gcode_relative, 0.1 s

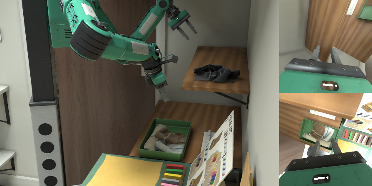R 400 -337 1076, 35 15 -92, 11 -99 -11, 40. L 623 95 1231, 60 -27 -75, -73 19 -65, 38. Base. Camera 113 -1744 1629, 12 93 -35, 99 -13 -1

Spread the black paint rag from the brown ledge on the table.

T1 G91 G1 X4.6 Y-2.5 Z11.7 A-0.9 B-0.1 C1.3 S40.2
T2 G91 G1 X-1.0 Y-4.6 Z-0.2 A-0.4 B0.1 C0.2 S38.0
